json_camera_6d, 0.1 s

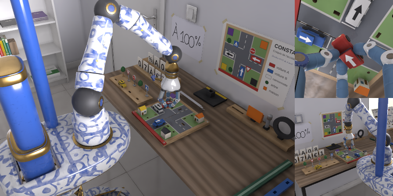R 101 30 1247, -3 85 52, 87 -23 44, 18, tips 0 -16 143, 25 11 146, -8 1 143. Base. Camera 827, 0 -82 -57
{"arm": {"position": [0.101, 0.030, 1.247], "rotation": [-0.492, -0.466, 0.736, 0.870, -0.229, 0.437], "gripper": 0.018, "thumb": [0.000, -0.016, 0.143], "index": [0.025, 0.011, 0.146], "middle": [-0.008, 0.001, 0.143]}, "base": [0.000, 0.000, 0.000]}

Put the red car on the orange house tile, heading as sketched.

{"arm": {"position": [0.125, 0.048, 1.230], "rotation": [-0.185, -0.536, 0.823, 0.981, -0.052, 0.187], "gripper": 0.004, "thumb": [0.001, -0.014, 0.141], "index": [0.007, 0.000, 0.137], "middle": [0.000, 0.007, 0.140]}, "base": [0.000, 0.000, 0.000]}
